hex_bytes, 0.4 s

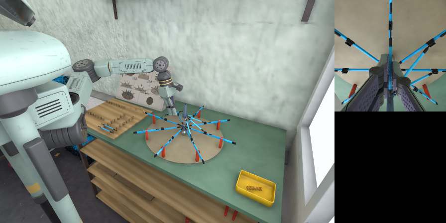R 28 439 765, 24 96 -15, 54 0 84, 3. Base. Camera 562, 0 50 87, 100 1 0

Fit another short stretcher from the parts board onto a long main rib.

8227FC8D6800800800FFF800800800
